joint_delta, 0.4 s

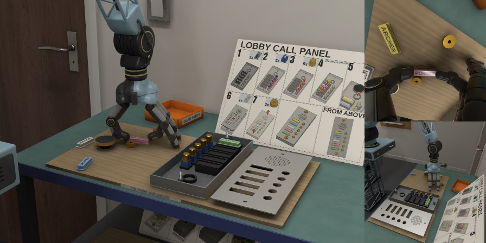R joints 6 38 -1 112 -2 30 61, 671 -72 22, 1 -2 -100, 41 -91 2, 48, tips 0 -38 160, 30 104 172, 0 33 160, -30 102 173. Torso joints 530. Camera -432 -747 557, 84 41 -35, 44 -90 1

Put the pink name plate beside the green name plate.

R502495502500503506498501t500500501i500501500m500501500r500499500
